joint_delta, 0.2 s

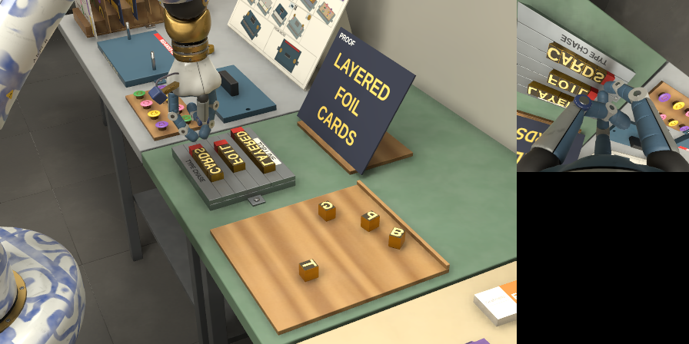R joints 6 41 24 90 -20 53 -42, 567 88 53, 0 0 -100, 41 91 0, 16, tips 0 28 100, 8 5 147, -9 5 147. Torso joints 539. Base. Camera -186 -734 689, 62 56 -54, 65 -76 -4

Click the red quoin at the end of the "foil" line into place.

R508519498461500520481501t500500501i501499500m499499500 B500500500
